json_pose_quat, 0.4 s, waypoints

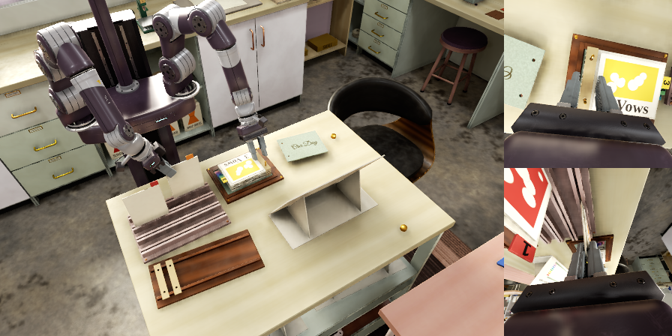R 400 30 151, 1 45 -89, -100 -7 -5, 8. L 387 353 64, 48 3 -87, 7 -100 0, 30. Base. Camera 1259 -17 1011, -64 25 -73, 41 91 -6
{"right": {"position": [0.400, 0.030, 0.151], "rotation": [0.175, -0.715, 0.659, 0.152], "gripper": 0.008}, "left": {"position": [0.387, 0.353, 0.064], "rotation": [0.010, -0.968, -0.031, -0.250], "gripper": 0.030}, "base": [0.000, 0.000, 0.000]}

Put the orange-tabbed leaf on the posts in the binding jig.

{"right": {"position": [0.401, 0.031, 0.166], "rotation": [0.177, -0.714, 0.661, 0.153], "gripper": 0.000}, "left": {"position": [0.386, 0.354, 0.078]}}
